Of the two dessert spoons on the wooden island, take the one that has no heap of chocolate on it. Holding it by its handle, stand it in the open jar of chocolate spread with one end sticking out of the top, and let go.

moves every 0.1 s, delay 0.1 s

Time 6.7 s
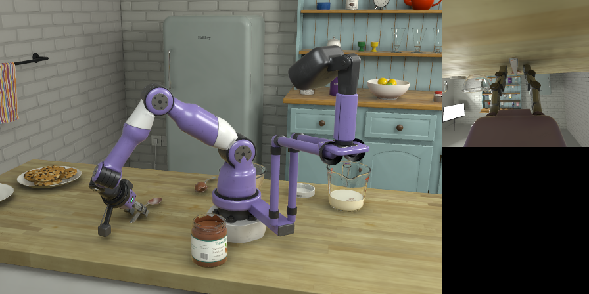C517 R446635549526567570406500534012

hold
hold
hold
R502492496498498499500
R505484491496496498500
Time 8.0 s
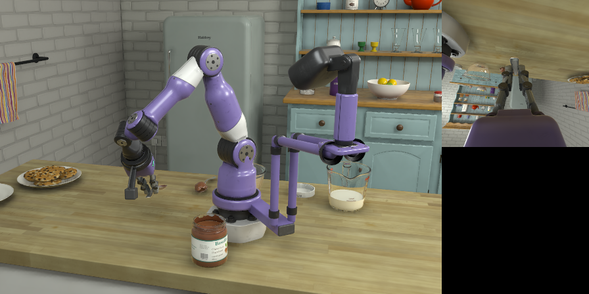C517 R460610529513584553401514503009

R522484471486490496500
R521485471486489495500
R521485471486489495500
R521484472486488496500
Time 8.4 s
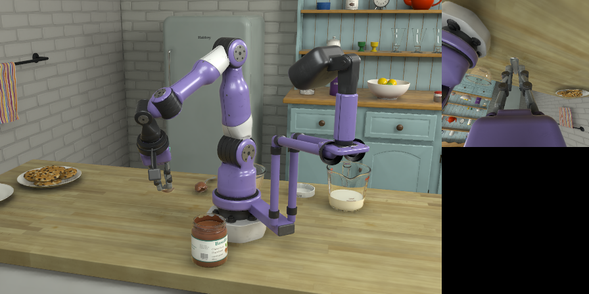C517 R470603517510592537403518483009

R522483473487488496500
R522481474488487496500
R522480475489486496500
R521480477490485497500
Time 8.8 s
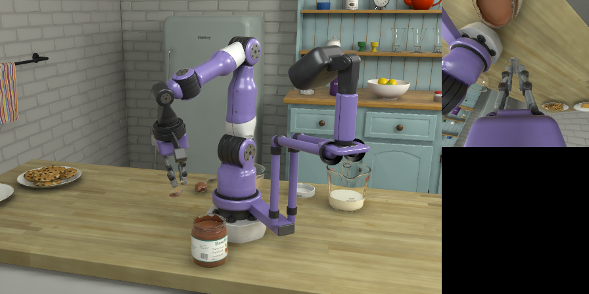C517 R481595504509598520411517458009

R521480480490485499500
R520480482491484500500
R519482483492484501500
R518484484492484501500
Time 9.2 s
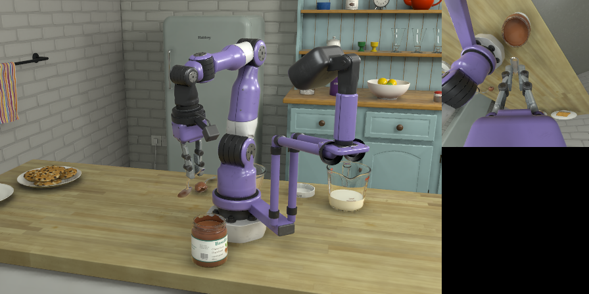C517 R490587496506599510422511439009

R518488485492484501500
R518493486493484500500
R520498487493483498500
R522500488493484496500
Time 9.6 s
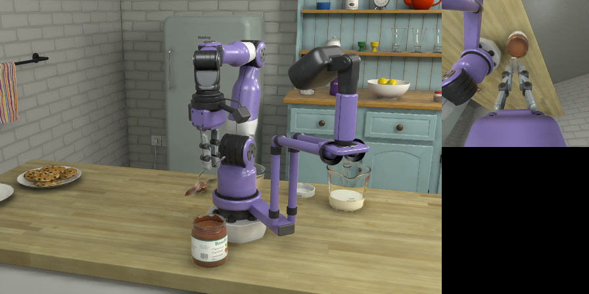C517 R498582490503600501439502421009

R522502491494486494500
R519504494496487493500
R514504497497491494500
R509502499498494495500
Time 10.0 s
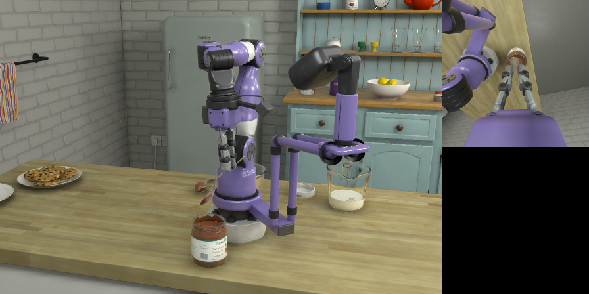C517 R508583487512599494458499409009

hold
hold
hold
hold
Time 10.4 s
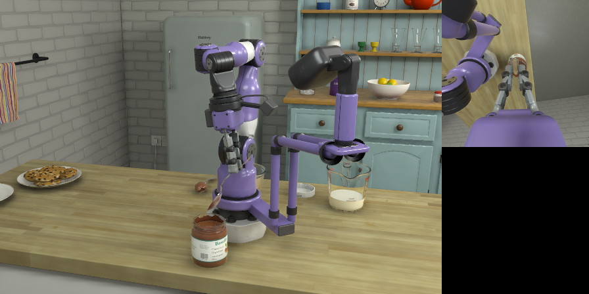C517 R509583487514599494460500408009

R496507500
R493514500500500499500
R492521501499500498500
R493526502498500497500
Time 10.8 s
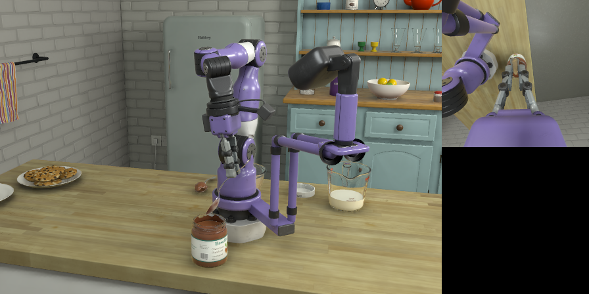C517 R506589487517598493460500408009

R494529503498500496500
R494529503498500496500
R495526503498500496500
R496522502498500497500
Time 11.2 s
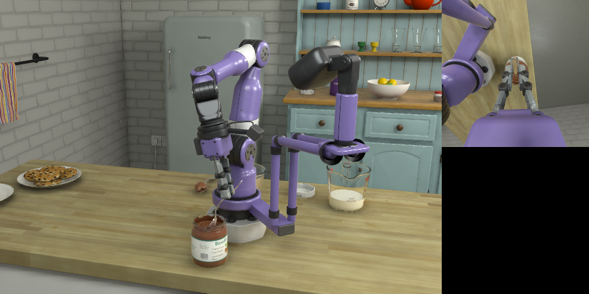C517 R504600488523597491460500408009

R498518501499500498500
R499514501
R499510501
R500507500
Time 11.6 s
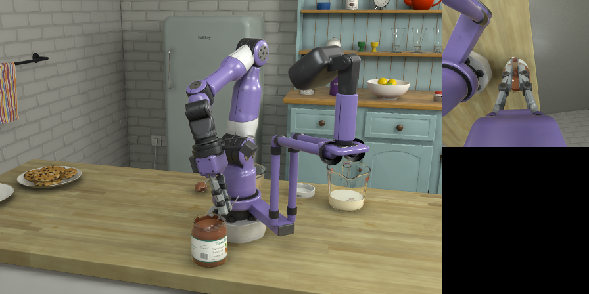C517 R503608488525596489460500408009

R500504500
hold
R500500500
hold
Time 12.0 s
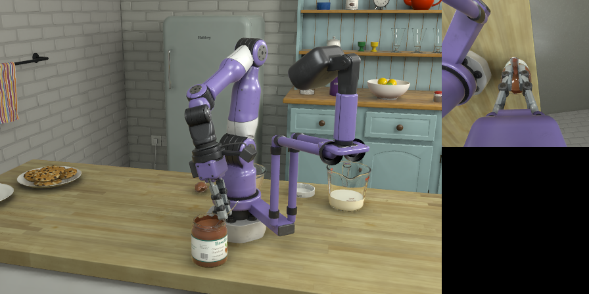C517 R503609488525596489460500408009

hold
hold
R500500500500500500527
hold
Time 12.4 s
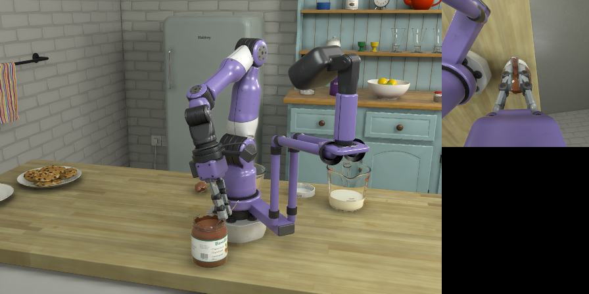C517 R503609488525596489460500408009

hold
hold
hold
hold
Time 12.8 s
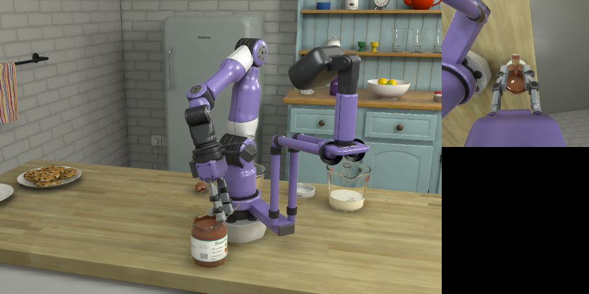C517 R503609488525596489460500408036

R500500500500500500517
R499495501
R497488501500500500525
R494479502501500501500
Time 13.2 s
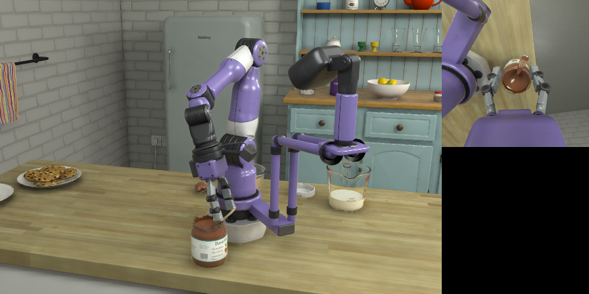C517 R503607489525596489460500408056

R493472503501500503520
R492469503501500503500
R492469503501500502500
R494476503
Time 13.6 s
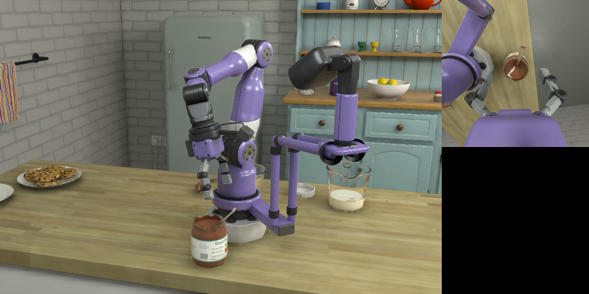C517 R499593490521597490460499408082

R495484502501500500500
R497491501
hold
hold
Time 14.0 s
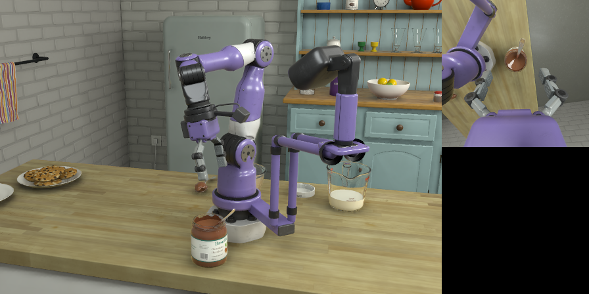C517 R498588491521597491460500408082

R500500500
hold
hold
hold
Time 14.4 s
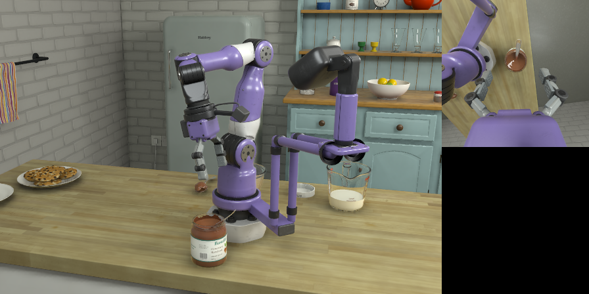C517 R498588491521597491460500408082

hold
hold
hold
hold
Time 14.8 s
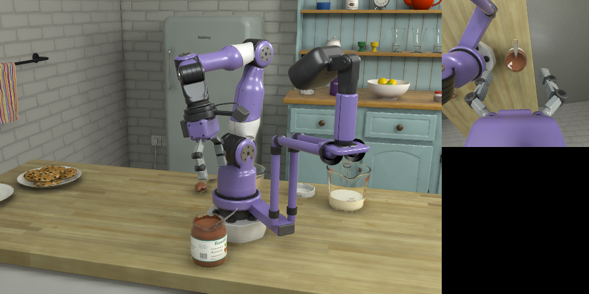C517 R498588491521597491460500408082

hold
hold
hold
hold
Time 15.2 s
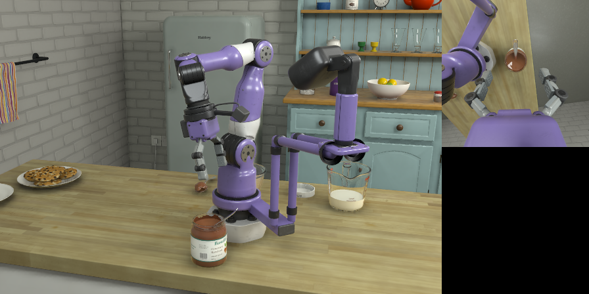C517 R498588491521597491460500408082

hold
hold
hold
hold
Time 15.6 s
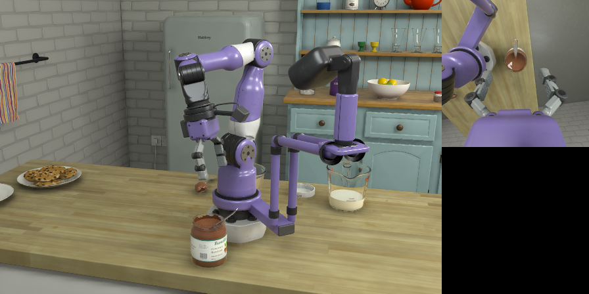C517 R498588491521597491460500408082

hold
hold
hold
hold
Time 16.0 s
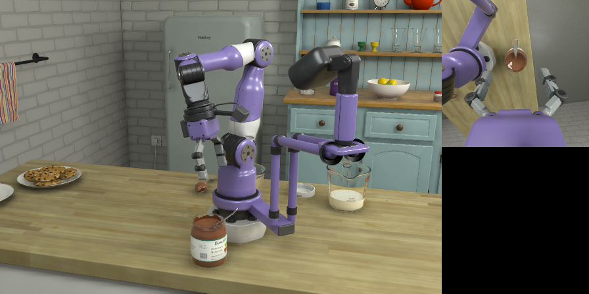C517 R498588491521597491460500408082

hold
hold
hold
hold
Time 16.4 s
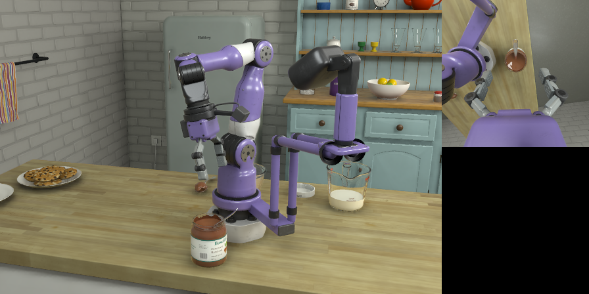C517 R498588491521597491460500408082

hold
hold
hold
hold
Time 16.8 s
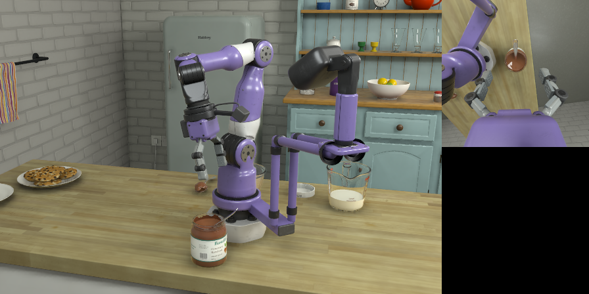C517 R498588491521597491460500408082

done
